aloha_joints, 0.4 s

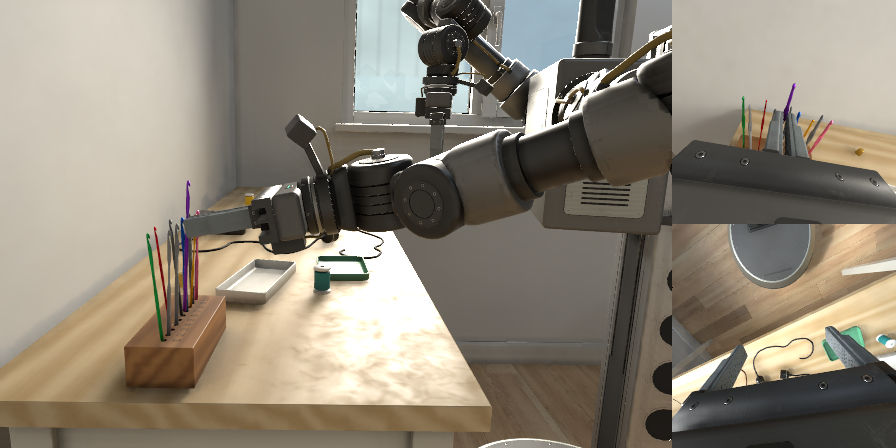R joints 129 1 -87 122 -69 34 -141, 316 9 983, 0 0 -100, 0 100 0, 110. L joints 22 93 -46 123 15 -43 -94, 551 553 935, 96 22 -20, 22 -98 -1, 5. Torso joints 581. Camera 278 1077 1056, 21 -96 -20, -97 -22 2
[0.386, 1.631, -0.796, 2.151, 0.263, -0.750, -1.633, 0.05, 2.258, 0.010, -1.521, 2.128, -1.203, 0.597, -2.463, 1.00, 0.581]

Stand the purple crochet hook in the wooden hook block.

[0.392, 1.604, -0.781, 2.119, 0.212, -0.737, -1.618, 0.00, 2.257, 0.010, -1.521, 2.128, -1.203, 0.597, -2.463, 1.00, 0.581]
